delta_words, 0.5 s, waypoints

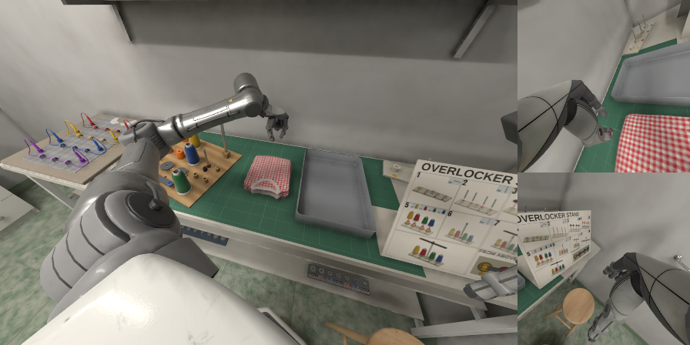R 311 231 46, 0 100 0, 99 0 -10, 104, tips 9 -10 133, 25 112 135, 7 113 135, -11 113 131. L 76 392 610, 5 100 3, -89 6 -46, 12, tips 15 -31 134, 17 -71 135, 7 -47 80, -11 -43 71. Base. Camera 554, 0 70 71, 100 0 0

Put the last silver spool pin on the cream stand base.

R near 1 tipaway 0t500500500i500500500m500500500r500500500 L up 1 near 1 tipaway 0 open 1t500500500i499500500m500500500r500500500 B458475644
